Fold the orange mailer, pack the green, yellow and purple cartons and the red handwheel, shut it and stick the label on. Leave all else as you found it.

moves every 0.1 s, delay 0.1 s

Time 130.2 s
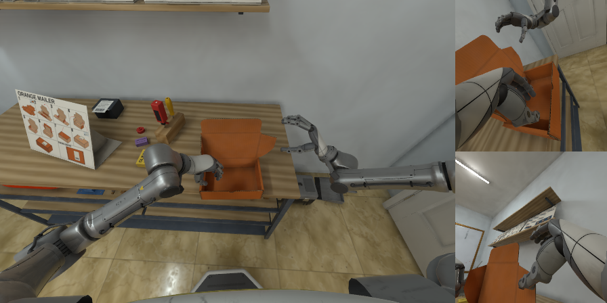C550 R552615364406519527495412547092t510497634i525605635m507605635r488606632e641570291 L488646337510599506417512446033t515474634i525425635m507424635r489423631e393627271 E497550

R467504508 L523506513499481503500
R481502503 L520507517499480502500
L516512519500482501500
R499499498 L514522518500486501500
L511534516500490501500
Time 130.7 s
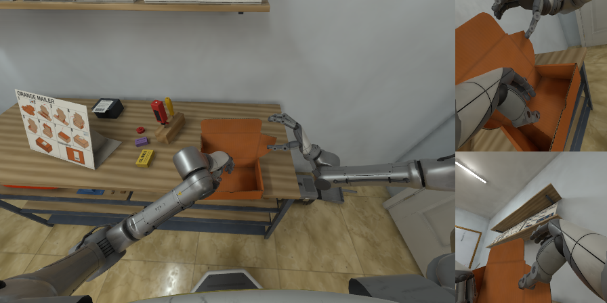C550 R542617367406518528497412548092t510497634i525605635m507605635r488606632e636576296 L500653347505600506441507420033t515474634i525425635m507424635r489423631e418637274 E497550

L507545513
L503548508
L500537503
L499525500
L498520499
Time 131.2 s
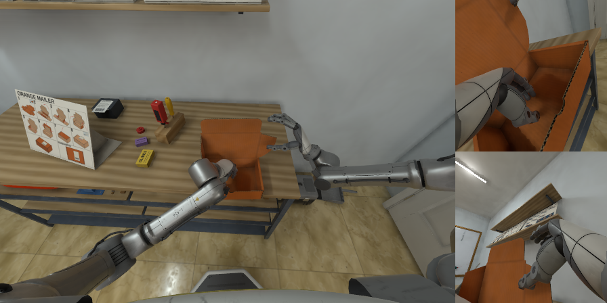C550 R542617367406518528497412548092t510497634i525605635m507605635r488606632e636576296 L502671351504600506444507417033t515474634i525425635m507424635r489423631e422640270 E497550

L499516499
L498515499t500500501
hold
hold
hold
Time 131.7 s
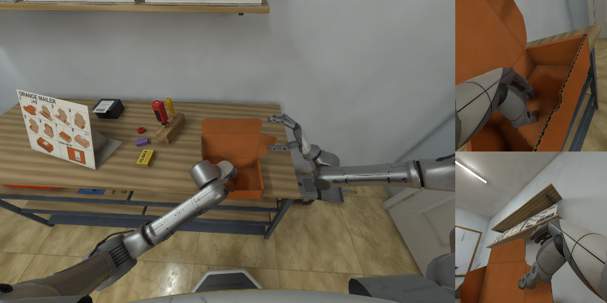C550 R542617368406518528497412548092t510497634i525605635m507605635r488606632e636576297 L503673352503600505444506417033t515474633i525425635m507424635r489423631e423641271 E497550

Lt500501502
hold
hold
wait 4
R499499502 Lt500502501
R498499503
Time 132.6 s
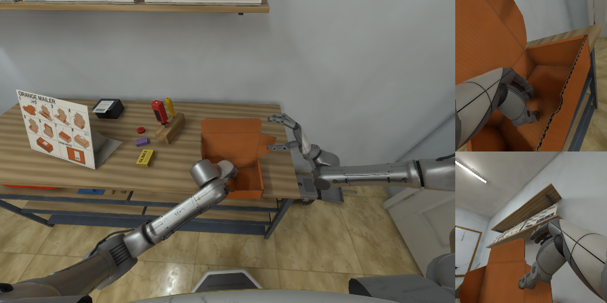C550 R542617368406518528497412548092t510497634i525605635m507605635r488606632e636576297 L503673352503600505444506417033t515474634i525425635m507424635r489423631e423640271 E497550

hold
hold
hold
R486502504e492504509
R472505508e485510515
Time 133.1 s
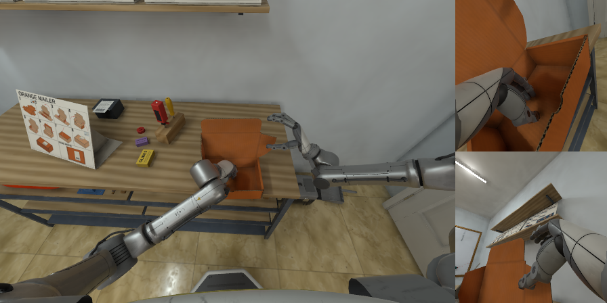C550 R541617369406518528497412548092t510497634i525605635m507605635r488606632e636576297 L503673352503600505444506417033t514474634i525425635m507424635r489423631e423640271 E497550

R465506511e481514517
R468506510501500500500e482514515 L497515498
R480505504507500500500
R493503500514500500500
R499502497518500500500
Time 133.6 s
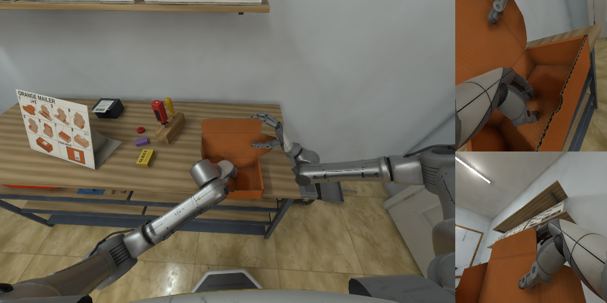C550 R528619373406516529497409541092t510497634i525605635m507605635r488606632e628583305 L503673352503600505444506417033t515474634i525425635m507424635r489423631e424640271 E497550

R500503496518500501500
R500504494518499501500
R500505494519498500500 Lt499503500
R499508494519498500500t500499500i502498501e486513505
R499511495520498501500e483514506 Lt499504501
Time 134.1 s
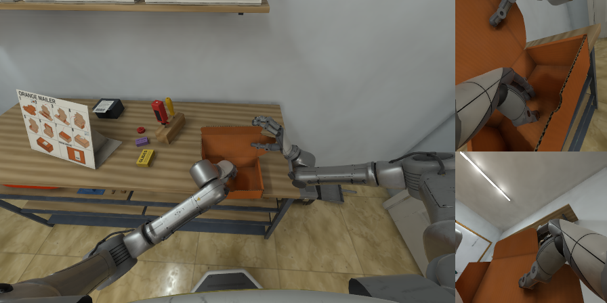C550 R528621370405506530497401510091t510499634i523607635m507605635r488606632e623590306 L503673352503600505444506417032t515473634i525425635m507424635r489423631e423640271 E497550

R499516494520498501500i503496501e480518507
R499521495519498500500t499494499
R499525496515498500500t499493499i502494502 Lt499504501
R499525498510498500500t499491499m500501500r500501500
R499507500502500500500t498489498i501496502m500504500r500504500 Lt499505502
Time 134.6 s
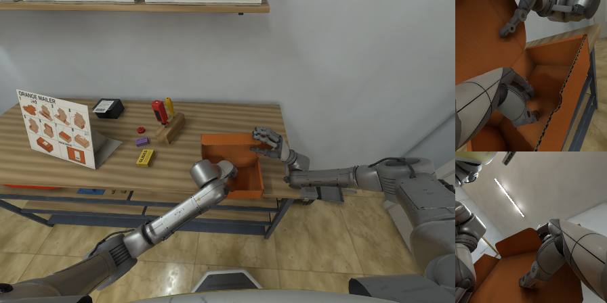C550 R528630366404496527498402481093t510498634i526608635m507605635r488606632e612600308 L503673352503600505444506417033t515474633i525425635m507424635r489423631e423640271 E497550

R499487502495501500500t500498499i500497501m500498500r500499500
R502479501490502500500t501506500i499500500m500494500r500494500
R508482500487503500500t502513501i499501500m500490500r500490500
R525490496491502500500t502513501m500489500r500489500e524483488
R543497492t502512500m500489500r500489500e522485487 Lt499505501
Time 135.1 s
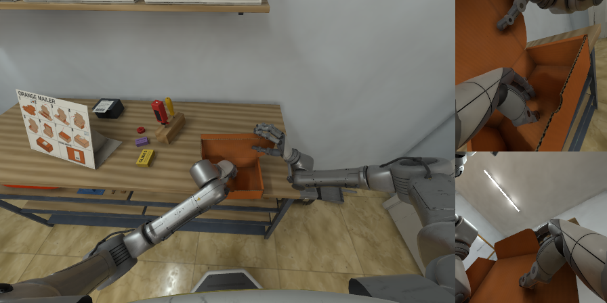C550 R530624366405501530498400496085t511502634i525608636m507599635r488599632e620595305 L503673352503600505444506417033t515474634i525425635m507424635r489423631e423640271 E497550

R552505491t502510500m500489500r500490500e519491485
R551510491500500501500t502509500m500495500r500495500e514497486
R547514494499500500500t500503500i500501500m500495500r500495500
R541515498497499500500t500502500m500496500r500495500
R526511503491498500500t500502500 Lt499505501
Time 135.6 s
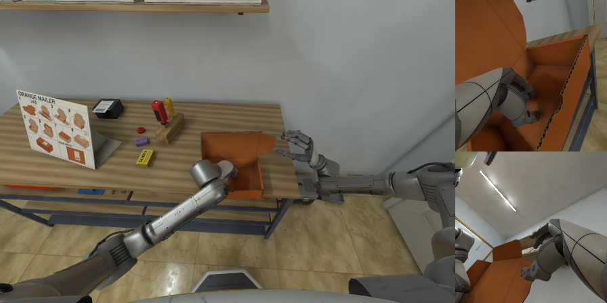C550 R559629362405502530498400499066t513515634i525609636m506585635r488586632e629591297 L503673352503600505444506417033t515474634i525425635m507424635r489423631e423640271 E497550

R511506506485497500500
R502503509482497500500t500505500i500496501m500498500r500507500
R500502510482497500500t501518497i499488502m500494499r500507500
R499502512482497500500t500501500i500499500m500501500r500499500e500490506 Lt499505502
R499502513482497500500t499495500i500499498
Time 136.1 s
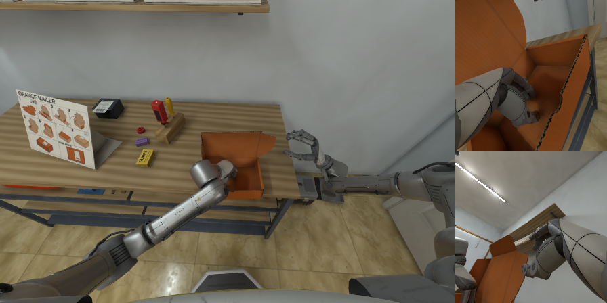C550 R562632366403510522497404529048t515527633i525602637m506580635r488589632e630588298 L503673352503600505444506417033t515474634i525425635m507424635r489423631e423640271 E497550

R498503513481498499500i500498498
R498503512481498499500i500492499m500501500
R498503512482497499500t500499500i500491500
R498502513482497499500i500490500
R498502514482498499500i500490500 Lt499506501
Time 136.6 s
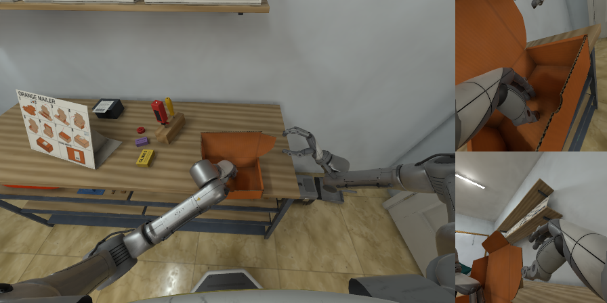C550 R561633373402516512494420560055t513518634i525593635m506584635r488585632e630583301 L503673352503600505444506417033t515474635i525425635m507424635r489423631e423640271 E497550

R499503513482498499500t500502500i500499500m500499500e497489510
R499503513482497500500t501516498i500494500m500495499
R498503513481497500500t500500501i500498500m500500499
R498504513481497499500t499496500i500495500m500501500
R498503513482497499500i500497500r500499500
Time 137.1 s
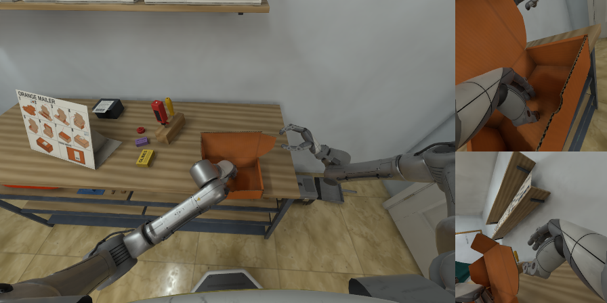C550 R561636379402518500490445583047t514521634i525586635m506583635r488585632e628579305 L503673352503600505444506417034t514474634i525425635m507424635r489423631e423640271 E497550

R498503512482497499500i500498500m500501501
R498503513482498499500t500499500
R498504513482498499500 Lt499506500
R497503513482497499500
R496503512482497499500e489491513
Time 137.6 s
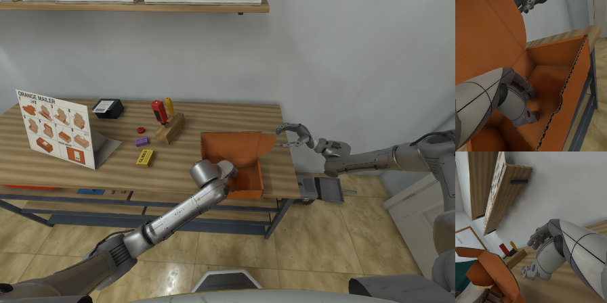C550 R560637386402517488484476596050t513518634i525584635m507584636r489584632e625575310 L503673352503600505444506417034t515474633i525425635m507424635r489423631e423640270 E497550

R495503510482497499500e488491514
R486503507485498499500 Lt499505502
R476503503489498499500
R468502497 Lt499504502
R466500493
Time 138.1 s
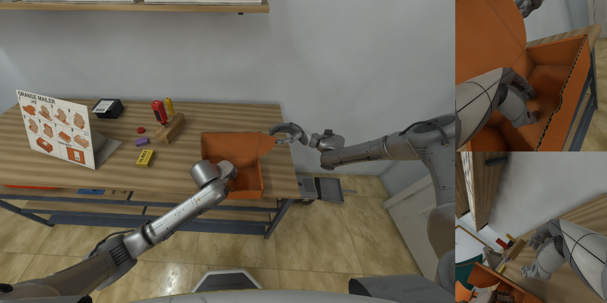C550 R553639388403514481480499598050t513518634i525584635m507584636r489584632e620572315 L503673352503600505444506417034t515474633i525425635m507424635r489423631e423641270 E497550

R477500494500500500500
hold
hold
R499500500
R499500498
R499500489500501500500 Lt499504502
